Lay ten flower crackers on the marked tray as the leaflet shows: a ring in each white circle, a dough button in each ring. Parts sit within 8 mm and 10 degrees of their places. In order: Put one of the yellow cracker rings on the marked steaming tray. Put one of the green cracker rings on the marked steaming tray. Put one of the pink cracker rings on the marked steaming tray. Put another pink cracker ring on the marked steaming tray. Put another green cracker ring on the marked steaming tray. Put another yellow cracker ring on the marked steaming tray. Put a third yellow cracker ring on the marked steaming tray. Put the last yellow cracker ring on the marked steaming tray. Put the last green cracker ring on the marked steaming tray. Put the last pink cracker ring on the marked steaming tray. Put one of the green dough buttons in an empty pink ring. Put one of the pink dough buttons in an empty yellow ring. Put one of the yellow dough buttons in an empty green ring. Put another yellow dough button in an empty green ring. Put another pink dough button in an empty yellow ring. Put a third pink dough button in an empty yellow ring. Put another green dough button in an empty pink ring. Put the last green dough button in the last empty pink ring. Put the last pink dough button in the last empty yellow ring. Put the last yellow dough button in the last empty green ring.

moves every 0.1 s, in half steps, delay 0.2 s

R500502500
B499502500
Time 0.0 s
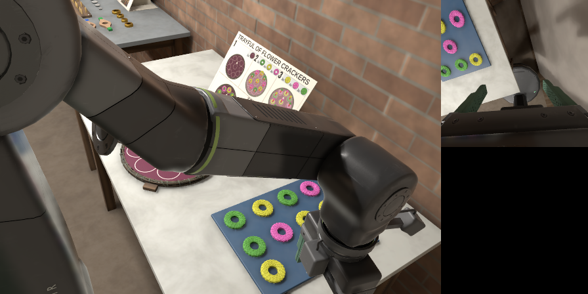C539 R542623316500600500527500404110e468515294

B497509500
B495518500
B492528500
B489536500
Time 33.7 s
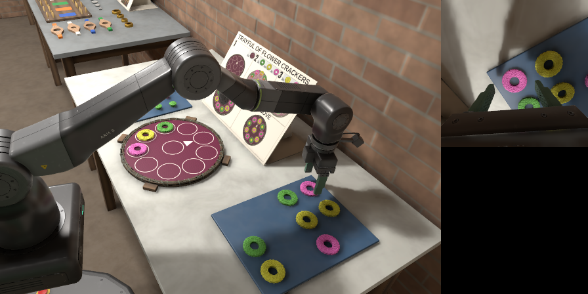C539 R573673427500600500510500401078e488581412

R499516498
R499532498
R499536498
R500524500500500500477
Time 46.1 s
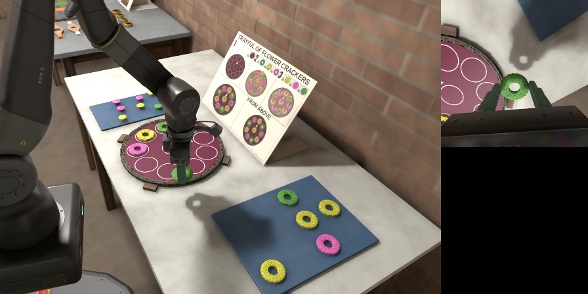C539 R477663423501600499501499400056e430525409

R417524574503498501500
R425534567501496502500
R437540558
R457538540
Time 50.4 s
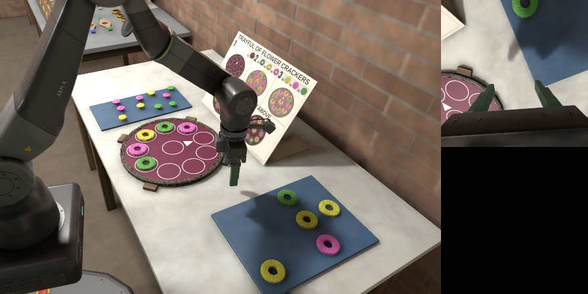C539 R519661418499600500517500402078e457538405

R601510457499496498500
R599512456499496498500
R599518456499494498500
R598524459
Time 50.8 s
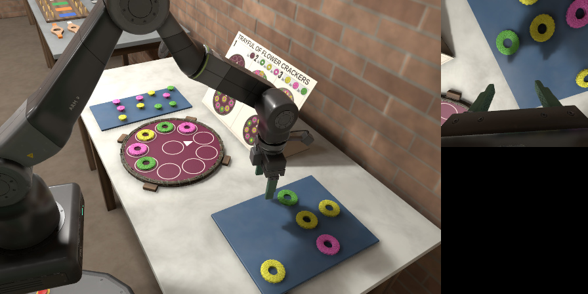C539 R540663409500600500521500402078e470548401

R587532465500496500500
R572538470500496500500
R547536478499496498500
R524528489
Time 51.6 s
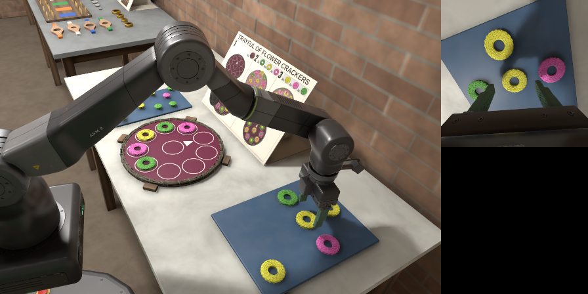C539 R565673398500600500526500403078e486568397

hold
hold
hold
R496500500
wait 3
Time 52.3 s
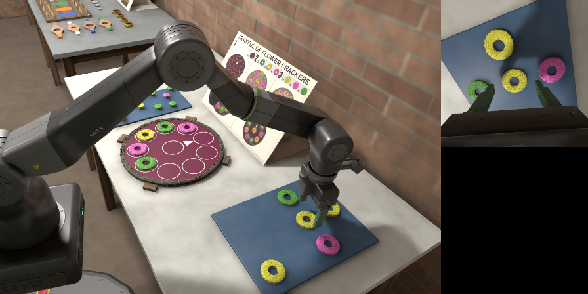C539 R565673398500600500526500403078e485567397

R500518500
R500534500
R500536500
R497524499502500499477
R497514499
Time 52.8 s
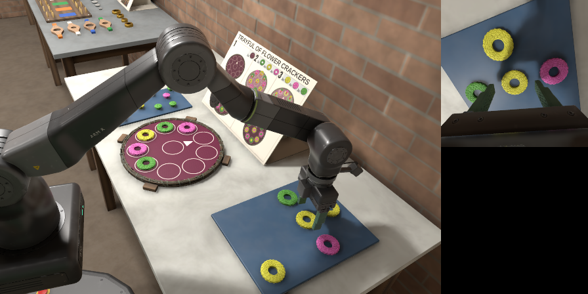C539 R565677398500600500526500403078e487570398

hold
R500502500
hold
hold
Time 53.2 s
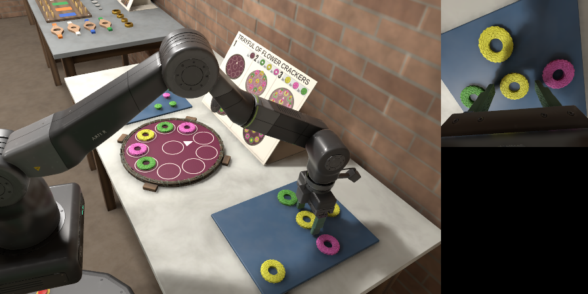C539 R565680398500600500526500403058e487571398

hold
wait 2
R496484501
R491464504
R476440516
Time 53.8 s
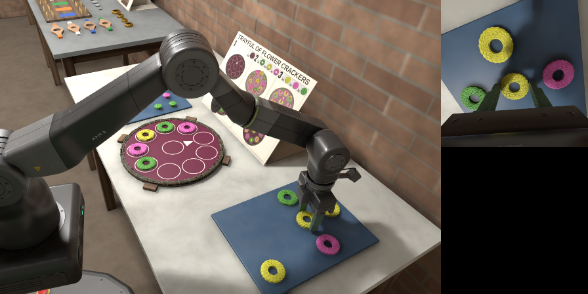C539 R565679398500600500526500403056e487570397

R458430529
R438436545
R423456555
R414474561
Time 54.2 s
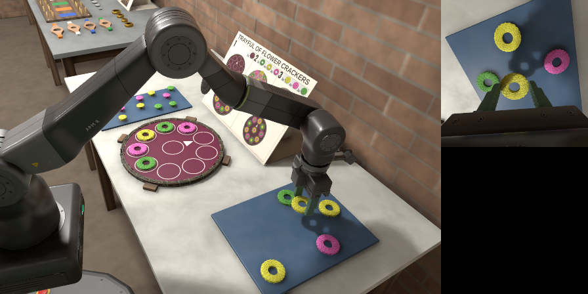C539 R557666404501600500526500403056e479558400

R412486561
R412494561
R410496562
R410496562
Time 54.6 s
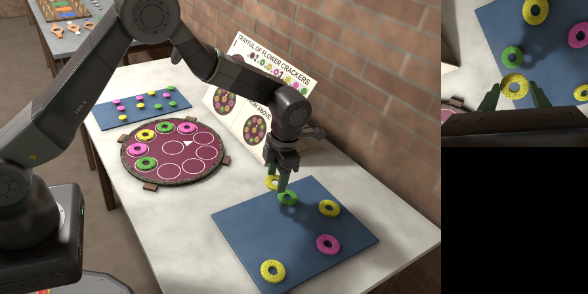C539 R539662417501600500526500403056e466546406

R410498562
R413500563
R411502564
R410502562
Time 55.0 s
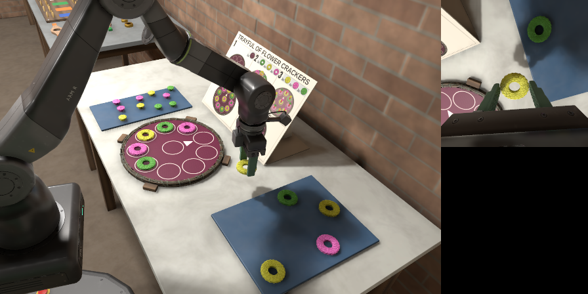C539 R520661431501600500526500403056e455539412

R412504561
R412506561
R410508562
R410510562
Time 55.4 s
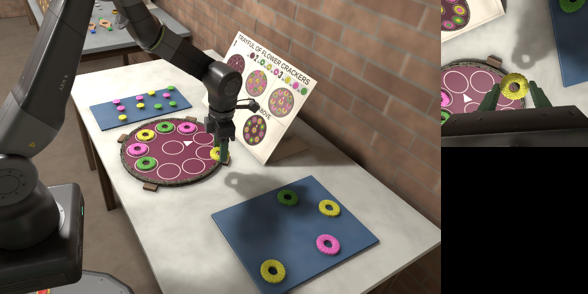C539 R501662444501600500526500403056e444535418

R412514561
R414518561
R416524560
R424534553
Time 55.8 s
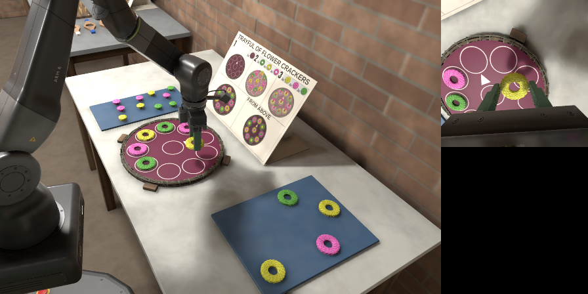C539 R483664458501600500526500403056e434534425

R439540542
R461536528
R480528514
R491516505
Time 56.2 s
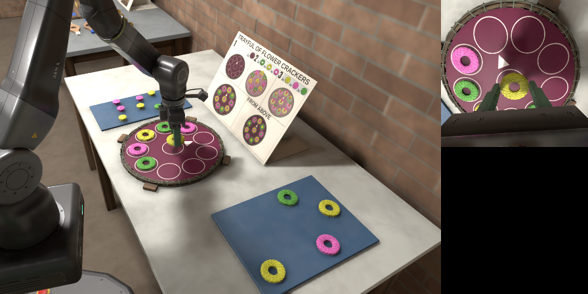C539 R470672467501600500526500403056e429537434

hold
hold
hold
hold
hold
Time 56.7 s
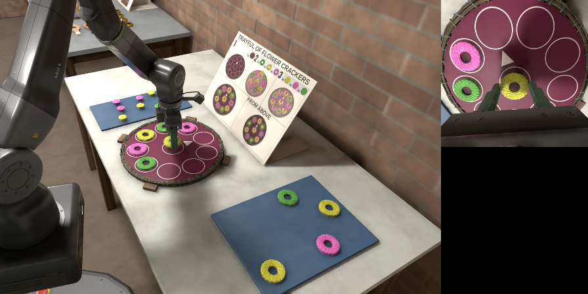C539 R468673468500600500526500403056e430538435

R501502497
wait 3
R500514500
R500526500
R500526500
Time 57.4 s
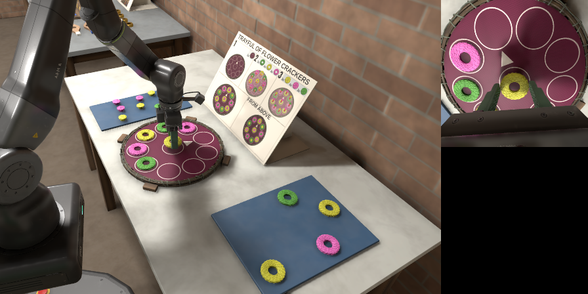C539 R469674468500600500526500403056e430538436

R499518498500500500510
R499512498
hold
hold
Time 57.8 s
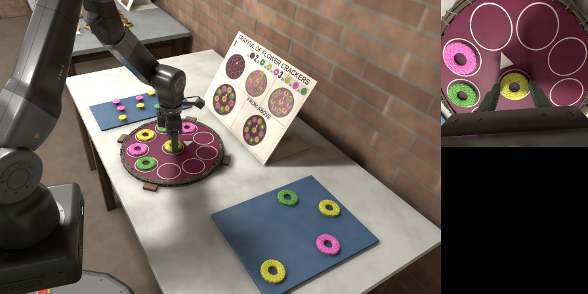C539 R469678468500600500526500403056e432541438

hold
hold
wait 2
R503482497
R509462495500500500511
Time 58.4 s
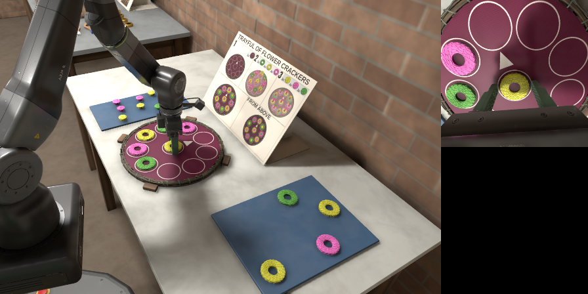C539 R469679468500600500526500403066e432541438

R530442482
R557434470
R580446457
R593466452
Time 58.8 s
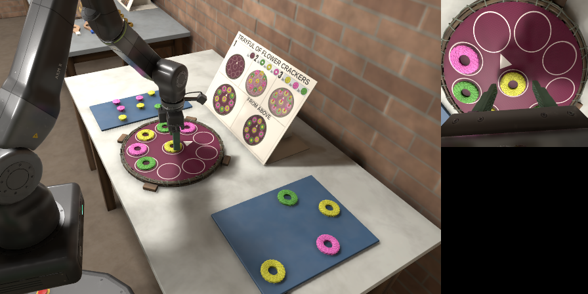C539 R473669466500600500526500403077e431535430

R598482448
R600488447
R600494447
R602498446
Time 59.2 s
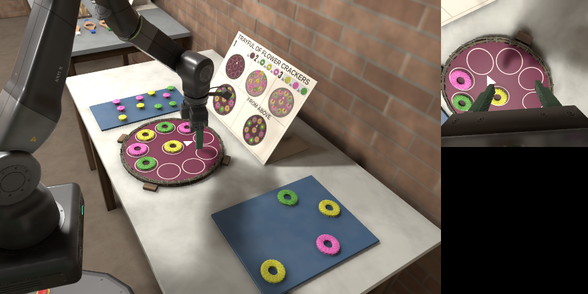C539 R493662455500600500526500403077e441536423

R602500446
R600498447
R600500447
R600502447
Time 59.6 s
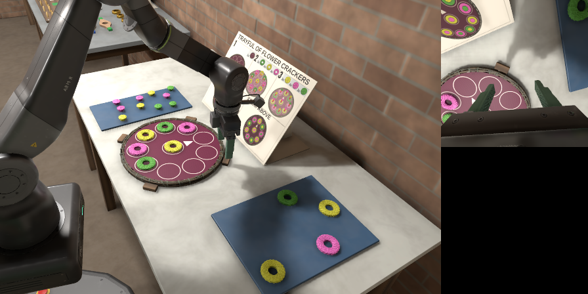C539 R515661444500600500526500403077e453541418

R600504447
R600504447
R600506447
R600508449
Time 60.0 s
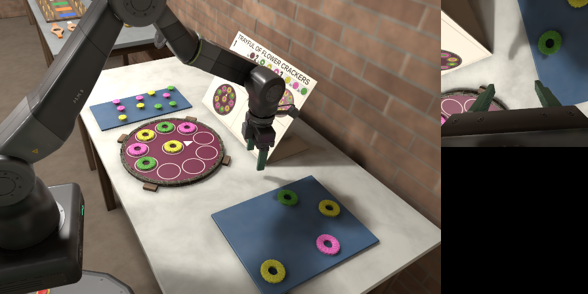C539 R536661433500600500526500403077e466549413

R600510449
R600512447
R598518448
R597524450
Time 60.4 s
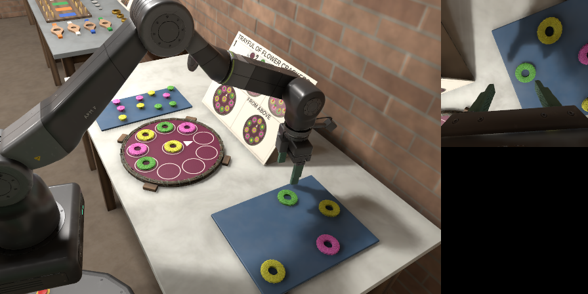C539 R558663422499600500526500403077e479563408

R587532454
R572538460
R548536475
R525530488
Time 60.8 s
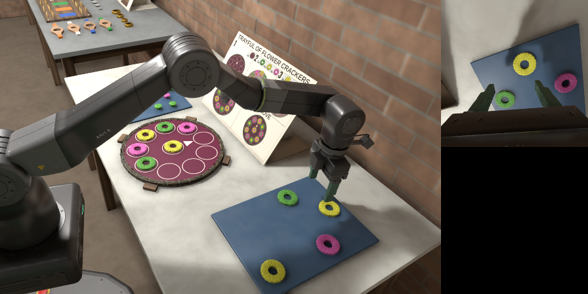C539 R578668412499600500526500403077e492583403

R509514495
R501506497
hold
hold
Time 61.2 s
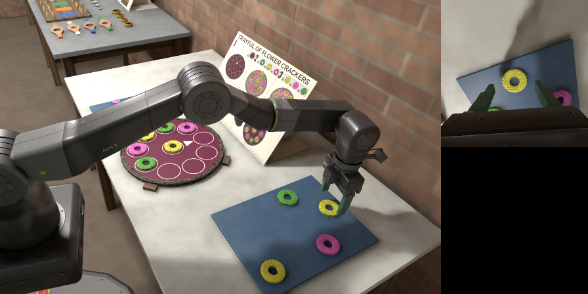C539 R583673409500600500526500403077e494589403

hold
hold
R498498501
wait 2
R497500499
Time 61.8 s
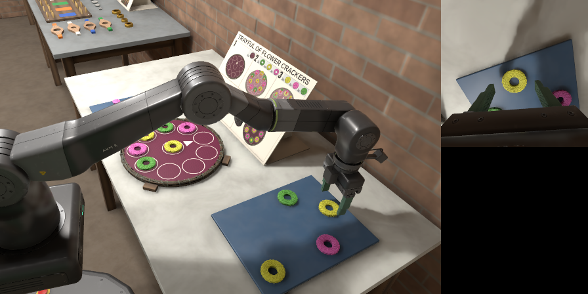C539 R583673409500600500526500403077e494589403

hold
R497502499
R497518499
R496534500
R496534500
R498524501500500500477
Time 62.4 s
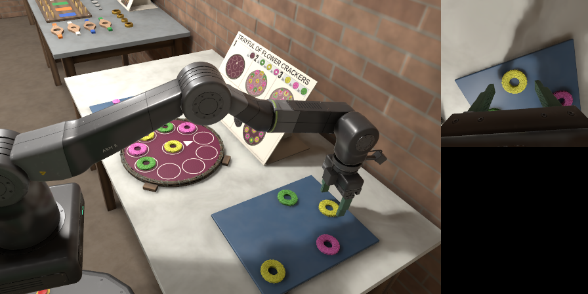C539 R583677409500600500526500403077e495590403

R500514500
R497508499
hold
hold
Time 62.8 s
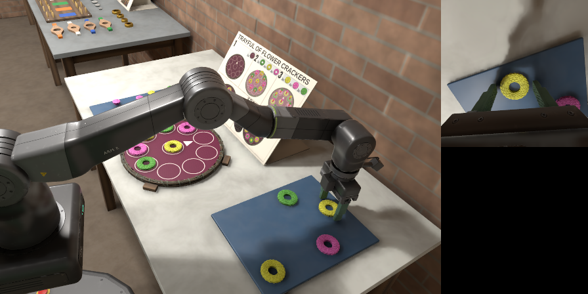C539 R583680409500600500526500403057e495592403

hold
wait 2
R496482501
R491460505
R474436521
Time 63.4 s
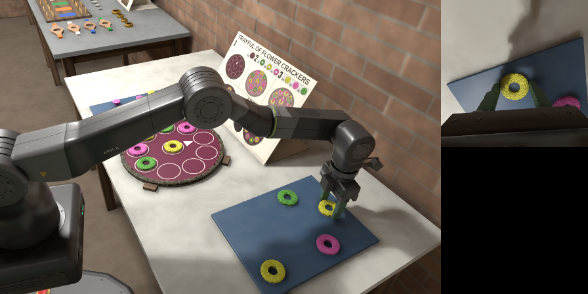C539 R582679409500600500526500403057e495591403

R454426537
R433436553
R419460563
R411478570
